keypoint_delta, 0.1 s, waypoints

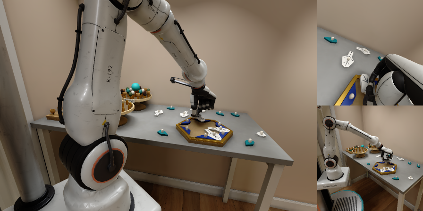R 221 303 749, 3 100 4, 62 -5 79, 0, tips 24 50 154, 26 81 156, 9 62 97, -14 58 87, -31 57 78. Base. Camera 361, 1 32 95, 100 -3 0

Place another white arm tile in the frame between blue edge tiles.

R497518497496500495501500503t500502500i500498499m500500500r500500500l501500500 B499500500
